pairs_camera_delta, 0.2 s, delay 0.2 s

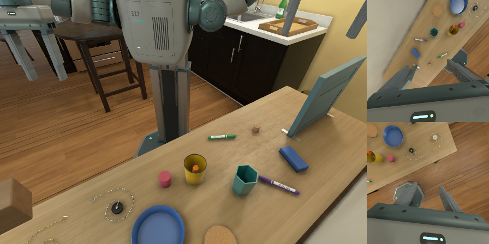R -385 -132 505, 0 83 56, -100 0 0, 75. L 310 -211 407, 0 74 67, -98 -14 15, 128. Camera 622, 0 -74 -67

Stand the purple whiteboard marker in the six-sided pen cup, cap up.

R: position x=+0 y=-2 z=-2 rotation rx=+0.0 ry=+0.0 rz=+0.1 | L: position x=+0 y=+3 z=+0 rotation rx=+0.2 ry=+1.1 rz=+0.7
